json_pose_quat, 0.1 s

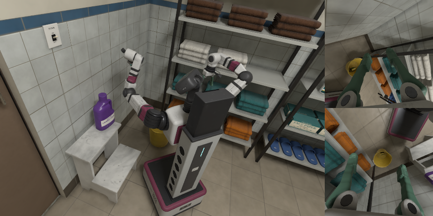R 271 -287 888, 0 0 -100, 0 100 0, 100. L 597 153 962, 73 -41 -55, 32 -50 80, 38. Camera -589 557 1512, 68 -40 -61, -42 -90 12
{"right": {"position": [0.271, -0.287, 0.888], "rotation": [0.000, 0.000, -1.000, -0.001], "gripper": 0.100}, "left": {"position": [0.597, 0.153, 0.962], "rotation": [0.372, 0.814, 0.334, 0.294], "gripper": 0.038}}

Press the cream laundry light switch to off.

{"left": {"position": [0.593, 0.194, 0.994], "rotation": [0.363, 0.780, 0.372, 0.349], "gripper": 0.032}}
